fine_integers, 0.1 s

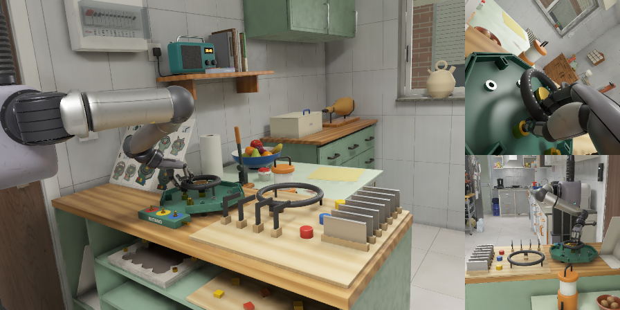R 502 -46 72, 21 -12 -97, 81 -54 24, 14, tips 15 27 106, 17 53 105, 3 53 105, -8 34 56. Base. Camera -231 -916 390, 74 65 -20, 65 -76 -8
50176,-4640,7235,25833,13803,1829,1352,1545,2677,10562,1742,5305,10506,295,5273,10514,-842,3364,5552,0,0,0

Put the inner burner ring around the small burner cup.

50196,-4649,6959,25790,13780,1857,5,1481,3828,10247,1660,4607,10305,354,4434,10133,-841,3352,5592,7,13,1
